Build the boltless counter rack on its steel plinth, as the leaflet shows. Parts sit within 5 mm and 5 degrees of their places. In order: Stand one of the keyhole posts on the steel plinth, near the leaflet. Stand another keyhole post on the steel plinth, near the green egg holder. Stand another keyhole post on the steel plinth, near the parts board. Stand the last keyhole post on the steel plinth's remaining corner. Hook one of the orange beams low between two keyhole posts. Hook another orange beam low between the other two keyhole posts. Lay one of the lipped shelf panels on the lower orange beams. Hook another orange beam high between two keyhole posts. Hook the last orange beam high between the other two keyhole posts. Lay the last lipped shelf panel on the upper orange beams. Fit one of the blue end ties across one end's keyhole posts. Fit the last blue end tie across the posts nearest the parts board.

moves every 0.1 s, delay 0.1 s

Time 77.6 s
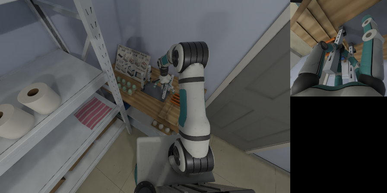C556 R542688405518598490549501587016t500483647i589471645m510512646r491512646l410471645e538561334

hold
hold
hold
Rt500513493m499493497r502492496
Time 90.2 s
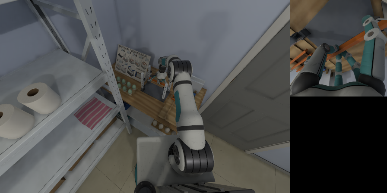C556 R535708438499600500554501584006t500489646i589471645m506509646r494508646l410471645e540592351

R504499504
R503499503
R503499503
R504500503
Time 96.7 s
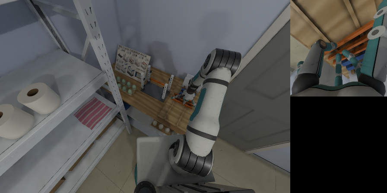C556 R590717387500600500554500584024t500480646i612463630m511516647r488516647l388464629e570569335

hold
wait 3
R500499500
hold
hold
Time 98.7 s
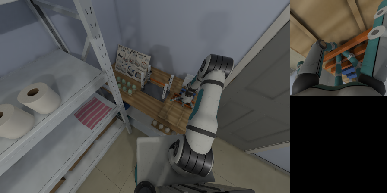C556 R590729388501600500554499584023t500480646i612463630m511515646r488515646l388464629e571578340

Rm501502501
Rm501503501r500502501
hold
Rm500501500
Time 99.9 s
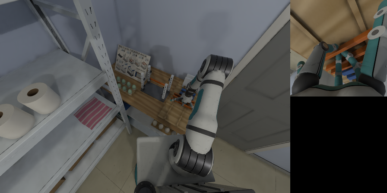C556 R590729388500600499554501584013t500485646i612463630m509512646r492511647l388464629e572579340

Rt500504498m498498498r502497498
Rt500512492i498501502m493491493r507491492l502500502
Rt500520485i495502505m489485487r511485486l504501504
R500491499t500521485i493503506m488484487r512483486l506502505
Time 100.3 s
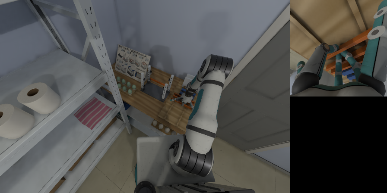C556 R590729388500600499554501584009t500487647i612463630m507510647r493509647l388464629e572579340

R500478499i493502506l506502505
R500466500i494502505l506502505
R500461500i494502505l506502505
R498455500500501500500l506502504
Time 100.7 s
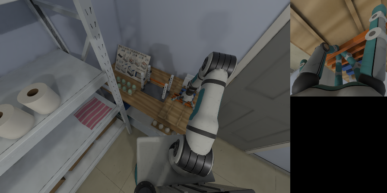C556 R590722388500600500554500584006t500489645i605466636m506509646r494509646l395466635e570573337

R496448502l506502504
R493441503499501500500l507502504
R490438503l507502504
R486438502499501501500m489484487l507502504
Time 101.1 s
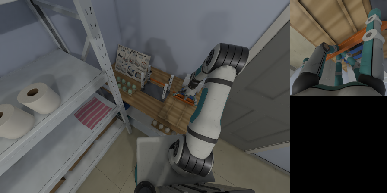C556 R588700389500600499555501583006t500489645i600467640m506509646r494509646l402468640e566559328

R483439501498501501500l506502503
R477441500498501501500
R470444501498501501500
R460455504498500500500
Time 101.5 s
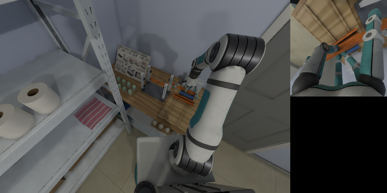C556 R581674390499600498556502583006t500489645i600468640m506509646r494509646l409470644e558546317

R450470509498499500500
R443485513498498500500
R440495515498498500500
R439501514499498500500
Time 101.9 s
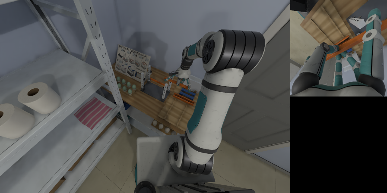C556 R561660394500600495556504583006t500489645i600468640m506509646r494509646l410471644e549542313

R439506512500498500500
R443516510501498501500
R449529508502499501500
R457541507503500500500
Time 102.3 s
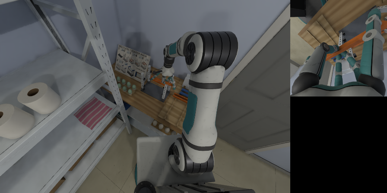C556 R535664400501600494553505585006t500489645i600468640m506509646r494509646l410471644e540545318

R464548505
R472554505503501501500
R480558506503501501500
R490554510503501501500
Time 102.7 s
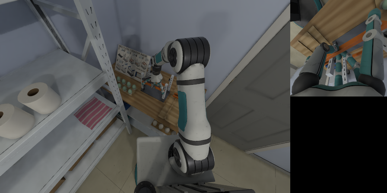C556 R518684403501600497554502584006t500489645i600468640m506509646r494509646l410471644e532555328

R502545515
R511534519
R514525519
R511515513
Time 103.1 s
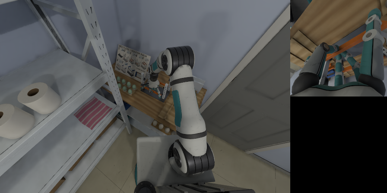C556 R517704409501600499554501584006t500489645i600468640m506509646r494509646l410471644e530569339

R505505505
hold
R501498499
hold
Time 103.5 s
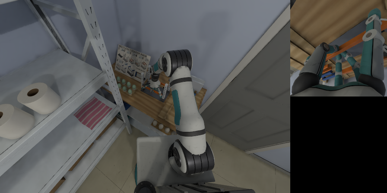C556 R519708412500600499554500584006t500489645i600468640m506509646r494509646l410471644e531573341

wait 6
R502499499
hold
hold
hold
R501499500500500501500
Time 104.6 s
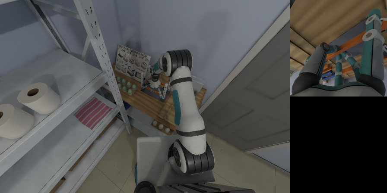C556 R519708412500600499554500584006t500489645i600468640m506509646r494509646l410471644e531573342

R502500502500499503500
R504500504
R505499504
R504499504
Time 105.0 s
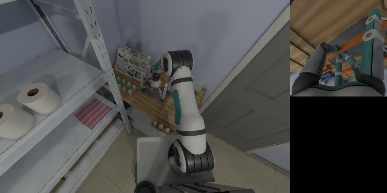C556 R520709414498600499554502584006t500489645i600468640m506509646r494509646l410471644e532574342

R504499504
R504499504
R504499504
R504499504
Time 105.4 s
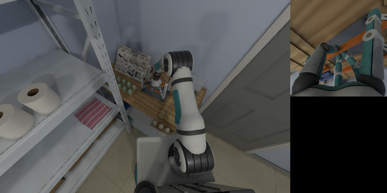C556 R521709416498600499554502584006t500489645i600468640m506509646r494509646l410471644e533575343

R504500503t500519487m489483487r510483487l501500501
R503503500
R501504499
R500504499
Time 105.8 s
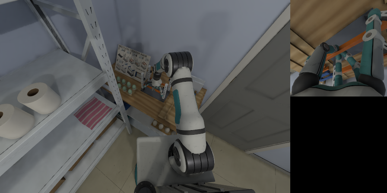C556 R522710417498600499554502584006t500489645i600468640m506509645r494508646l410471645e533577344

R501505499
R501505499
R501504499
R501504499
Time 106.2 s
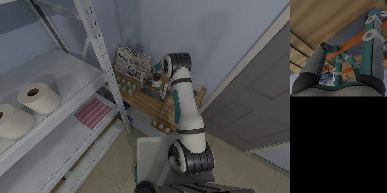C556 R522712417498600499554502584006t500489645i600468640m506509645r494508646l411471645e533578345

R501505499
R501504499
hold
hold
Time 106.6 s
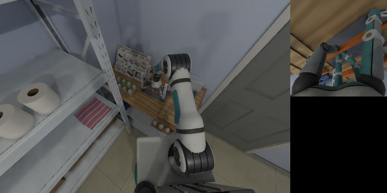C556 R522715417498600499554502584006t500489645i600468640m506509645r494508646l411471645e533580345

hold
R501499499t500512493m493489493r507489493
Rt500502499m499498499r501498499
Rt500499500m500501500r500501500
hold
Rt500500499m500500499r500500499
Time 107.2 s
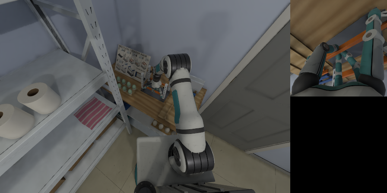C556 R522715417498600499554502584009t500487646i600468640m507510646r493510646l411471645e533580345

Rt500500499m501500499r499500499
Rt500497499m502503499r498503499
Rt500494500i506498496m503505500r496505500l489497494
Rt500494501i509497493m504505501r496506501l484495490
Rt500497501r497504501l484495489
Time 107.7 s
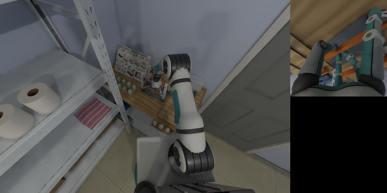C556 R522715417498600499554502584018t500482646i603467638m509513645r491513646l406469643e533580345

R501495499i507498494l488496491
R501485499l491497493
R500476497i504499496l494498495
R496472492
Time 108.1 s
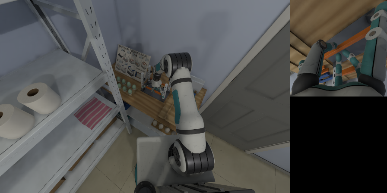C556 R522712417498600499554502584024t500480646i609465633m512516646r489516646l391465633e533578344

R494477489i504499496l499500499
R497487493l497499497
hold
hold
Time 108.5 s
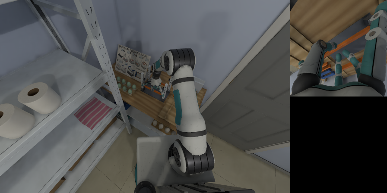C556 R520703414498600499554502584024t500480646i610465632m512516646r488516646l389464631e533571341

R501499499
R502492498t500497500i504498496m502503500r498502500
R504478496498502501500t500493500m504506500r496505500
R507462494497503502500t500492500m504506500r495506500
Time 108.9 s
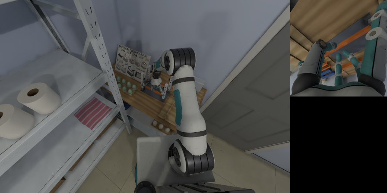C556 R521701414498600499554502584027t500479646i611464631m513517646r488517646l388464630e533570340

R511448492496504502500
R516440492496504501500t500498500
R523439494498504501500
R533446501i501500499
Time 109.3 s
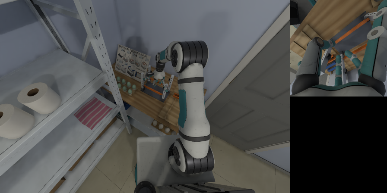C556 R524682412496600495558507581039t500472646i612463630m516522646r484522646l388464630e536559333

R544459512503501500500
R553475522505499498500
R557488526507498496500
R559497526507497495500
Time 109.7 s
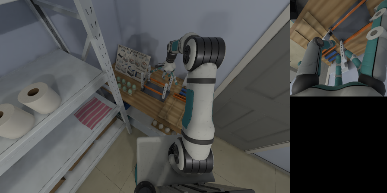C556 R542664417496600499559504580040t500472646i611464631m516522646r483522646l388464630e544553328

R560502523507497495500
R562506519506497495500
R563509514504497496500
R563513510503498496500
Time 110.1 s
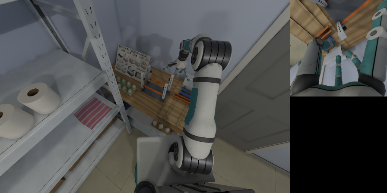C556 R571666428503600508555491583040t500472646i611464631m516522646r483522646l388464630e553558331

R562518508504499496500
R560522508505500495500
R559524509506501495500
R556526510508501494500
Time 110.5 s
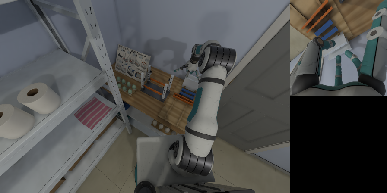C556 R597674432508599514553484583040t500472646i611464631m516522646r483522646l388464630e563566335

R553530510508500494500
R544533508507500494500
R529531505506501496500
R513524502
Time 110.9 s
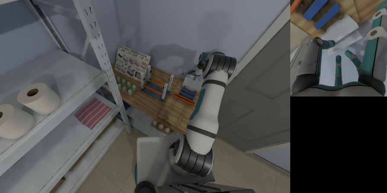C556 R618687436516596523552472581040t500472646i611464631m516522646r483522646l388464630e573577339

R503512500502500499500
hold
hold
R499498499
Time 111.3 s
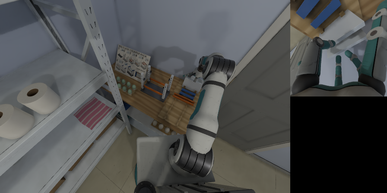C556 R620692437517595526552469580040t500472646i611464631m516522646r483522646l388464630e575581340

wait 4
R499499499
hold
hold
R499499498
hold
R499499499
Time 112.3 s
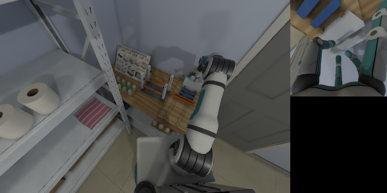C556 R620692437517595526552469580040t500472646i611464631m516522646r483522646l388464630e575581340

R498506499
R497515499
R498518499
R499515499
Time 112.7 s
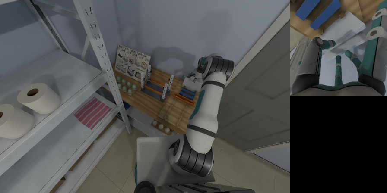C556 R619695437517595526552469580040t500472646i611464631m516522646r483522646l388464630e575582341

R500512499
R500512498
R500512498
R500511499
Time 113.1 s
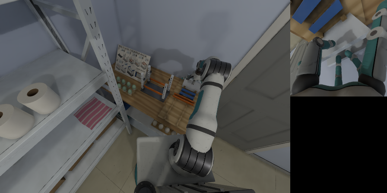C556 R619701437517595526552469580040t500472646i611464631m516522646r483522646l388464630e575586342

R499508499
hold
hold
R500498499
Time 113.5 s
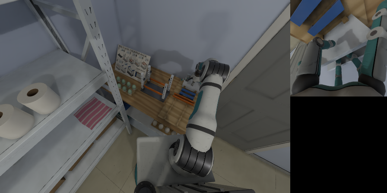C556 R619706437517595526552469580040t500472646i611464631m516522646r483522646l388464630e575588343

Rt500501500r501500500l499500499
Rt500504500m498497500r503497500
Rt500505500m497496500
Rt500505500r503496500
Rt500505500m497496500r503496500l498499498
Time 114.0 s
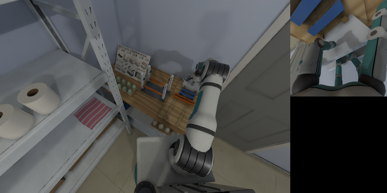C556 R619706437517595526552469580033t500476646i611464631m514520647r486520647l389464631e576588343

Rt500505500m497496500r503496500
Rt500505500m497496500r503496500
Rt500505500m497496500r503496500
Rt500505500m497496500r503496500
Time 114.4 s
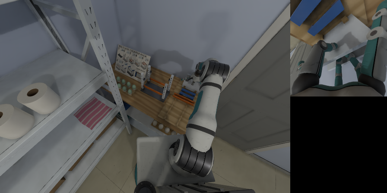C556 R619706437517595526552469580022t500482647i611464631m511515647r489516647l388464630e576588343

Rt500505500m497496500r503496500
Rt500505500m497496500r503495500
Rt500505500m497495500r503495500
Rt500501500m497495500r503495500
